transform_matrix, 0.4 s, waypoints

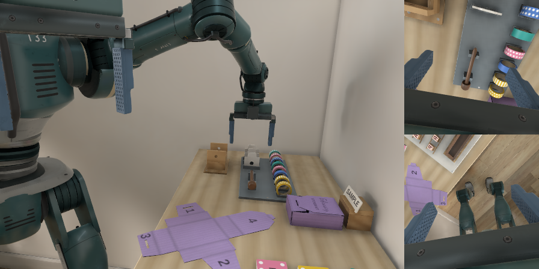R 443 -1 1131, 0 0 -100, 0 -100 0, 110. L 251 595 933, 0 0 -100, 80 60 0, 108. Base. Camera 748 -107 1186, -69 67 -27, 70 72 2
right matrix: 1.000 0.000 -0.001 0.443 0.000 -1.000 0.000 -0.001 -0.001 0.000 -1.000 1.131; gripper: 0.110
left matrix: -0.597 0.802 0.001 0.251 0.802 0.597 -0.005 0.595 -0.004 -0.002 -1.000 0.933; gripper: 0.108
base: 0.000 0.000 0.000

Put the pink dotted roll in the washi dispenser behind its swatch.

left matrix: -0.596 0.803 0.005 0.319 0.803 0.596 0.003 0.649 -0.001 0.006 -1.000 0.898; gripper: 0.060
